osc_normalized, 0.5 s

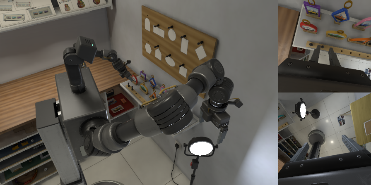R 502 -380 519, 0 0 -100, 0 -100 0, 110. L 487 585 139, 47 9 -88, 20 -98 0, 28. Base. Camera 30 -828 1209, 27 72 -63, 93 -37 -3

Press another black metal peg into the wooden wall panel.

[-0.002, -0.005, 0.001, 0.000, 0.000, 0.000, -1.00, 0.010, 0.011, -0.283, -0.045, 0.236, -0.003, 0.48, 0.000, 0.000, 0.000]
